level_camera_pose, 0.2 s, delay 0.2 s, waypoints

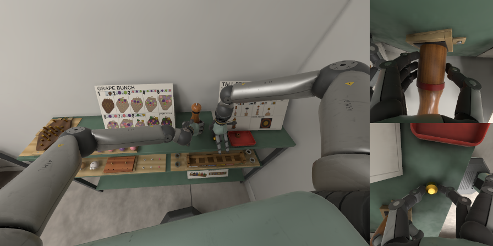R 182 616 415, 0 100 0, 27 0 -96, 23, tips 0 -21 145, 23 102 130, 0 20 146, -23 102 129. L 61 577 487, 29 56 78, -94 2 34, 52, tips 0 36 145, 23 -31 146, 0 -34 146, -23 -31 146. Base. Camera 635, 0 76 65, 100 0 0
R546654354500600500527500404023t500500500i500500500m500500500r500500500 L515644372529556578406502534052t500500500i500500500m500500500r500500500 B500500500

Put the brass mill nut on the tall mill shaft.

R546654354500600500526500403006t500512495i500490508m500481492r500490508 L515645372529555578406501534037t500472492i500514497m500517496r500514497
